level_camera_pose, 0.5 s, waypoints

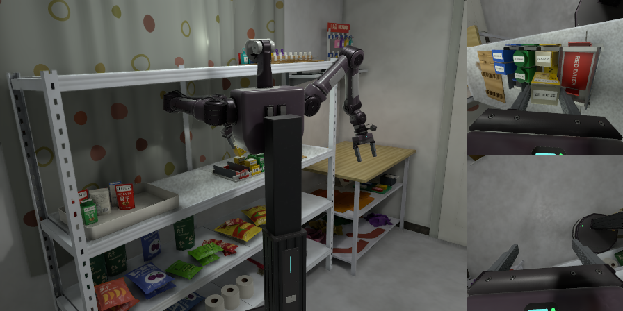R 678 507 1765, 19 95 -24, -85 4 -53, 110. L -2 446 1959, 31 92 26, -74 40 -54, 55. Base. Camera 633, -1 26 97, 100 5 0
R669627691519595476415504447110 L500612740531592526426540446055 B500500500

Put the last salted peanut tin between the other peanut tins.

L507613744529592524429538441050
